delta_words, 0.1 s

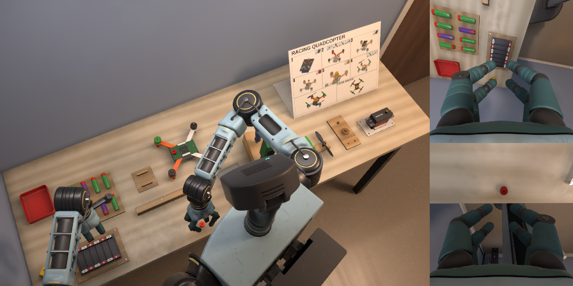R 0 1384 446, 8 98 -16, 90 0 44, 27, tips 19 -22 131, 19 22 131, -19 22 131, -19 -22 131. L -325 1207 371, 0 100 0, 59 0 -81, 16, tips 19 16 131, 19 -16 131, -19 -16 131, -19 16 131. Base. Camera 1477, 3 88 48, 100 -3 0

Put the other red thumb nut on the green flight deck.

R right 2 down 31 away 1 tipaway 0 close 1t500500500i500500500m500500500r500500500 L right 0 open 1t500500500i500500500m500500500r500500500 B500500500
